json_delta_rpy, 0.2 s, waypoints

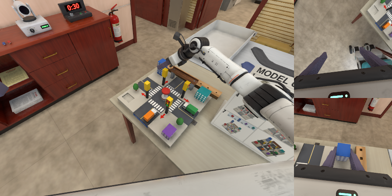R 720 -176 886, 53 40 -75, 60 -80 0, 44. L 340 334 1163, 0 0 -100, 0 -100 0, 128. Base. Camera 143 -9 1345, 60 -8 -80, -13 -99 0

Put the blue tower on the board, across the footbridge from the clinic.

{"right": {"position": {"x": 0.1, "y": 0.1, "z": -0.8}, "rotation": {"roll": -0.2, "pitch": -0.4, "yaw": 0.5}, "grip": 0.45}, "left": {"position": {"x": 0.2, "y": 0.0, "z": 0.0}}, "base": {"forward": 0.1, "left": -0.1, "turn_left": 0.0}}
